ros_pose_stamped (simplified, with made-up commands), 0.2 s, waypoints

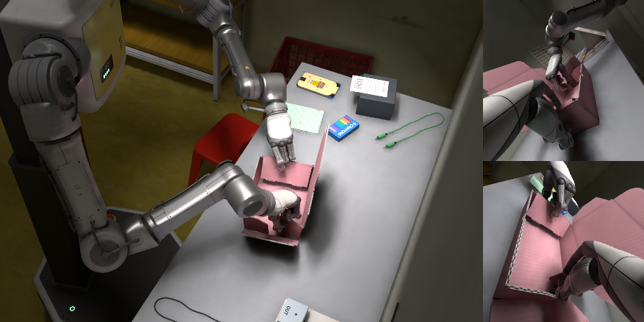R 601 -142 881, 26 -7 -96, 54 84 9, 0, tips 18 44 123, 20 57 123, 7 49 67, -11 46 60. L 561 45 888, 28 -36 -89, -21 88 -43, 14, tips 17 -32 122, 17 -77 123, 8 -46 72, -11 -43 71. Base. Camera 620 -1075 2152, -10 66 -74, 98 19 3
right_pose: {position: {x: 0.6008, y: -0.1418, z: 0.8810}, orientation: {x: 0.284, y: 0.949, z: 0.004, w: 0.138}}
right_gripper: {position: 0.0000}
right_thumb: {thumb_x: 0.0185, thumb_y: 0.0435, thumb_z: 0.1226}
right_index: {index_x: 0.0198, index_y: 0.0568, index_z: 0.1228}
right_middle: {middle_x: 0.0072, middle_y: 0.0487, middle_z: 0.0674}
right_ring: {ring_x: -0.0108, ring_y: 0.0464, ring_z: 0.0603}
left_pose: {position: {x: 0.5614, y: 0.0454, z: 0.8884}, orientation: {x: -0.136, y: 0.962, z: -0.204, w: 0.118}}
left_gripper: {position: 0.0139}
left_thumb: {thumb_x: 0.0166, thumb_y: -0.0316, thumb_z: 0.1219}
left_index: {index_x: 0.0170, index_y: -0.0774, index_z: 0.1234}
left_middle: {middle_x: 0.0076, middle_y: -0.0461, middle_z: 0.0716}
left_ring: {ring_x: -0.0107, ring_y: -0.0433, ring_z: 0.0708}
base: {forward: 0.0000, left: 0.0000, turn_left: 0.000}

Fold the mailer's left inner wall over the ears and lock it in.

right_pose: {position: {x: 0.6019, y: -0.1408, z: 0.8802}, orientation: {x: 0.283, y: 0.949, z: 0.006, w: 0.137}}
right_thumb: {thumb_x: 0.0195, thumb_y: 0.0678, thumb_z: 0.1104}
right_index: {index_x: 0.0248, index_y: 0.0338, index_z: 0.1048}
right_middle: {middle_x: 0.0072, middle_y: 0.0486, middle_z: 0.0674}
right_ring: {ring_x: -0.0108, ring_y: 0.0464, ring_z: 0.0602}
left_pose: {position: {x: 0.5609, y: 0.0387, z: 0.8694}, orientation: {x: -0.136, y: 0.965, z: -0.195, w: 0.109}}
left_gripper: {position: 0.0102}
left_thumb: {thumb_x: 0.0176, thumb_y: -0.0356, thumb_z: 0.1219}
left_index: {index_x: 0.0170, index_y: -0.0760, index_z: 0.1229}
left_middle: {middle_x: 0.0071, middle_y: -0.0475, middle_z: 0.0810}
left_ring: {ring_x: -0.0107, ring_y: -0.0434, ring_z: 0.0712}
